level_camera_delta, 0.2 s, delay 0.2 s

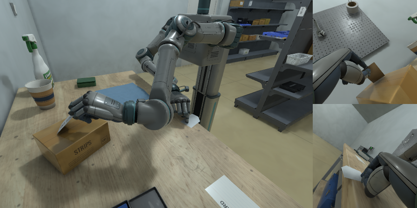R 129 377 493, 16 77 -61, 18 -64 -75, 0, tips 22 45 80, 18 50 119, 6 36 87, -9 31 78, -19 32 71. L -211 256 343, -84 53 -5, 53 85 6, 0, tips 22 -49 119, 21 -59 122, 6 -36 86, -9 -31 78, -20 -32 71. Camera 383, 2 52 85, 100 -3 0

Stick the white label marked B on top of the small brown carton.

R500502500500500500500t500500500i500498499m500500501r500500500l500500500 L500507500t501493497i500508498r500500500l500500501
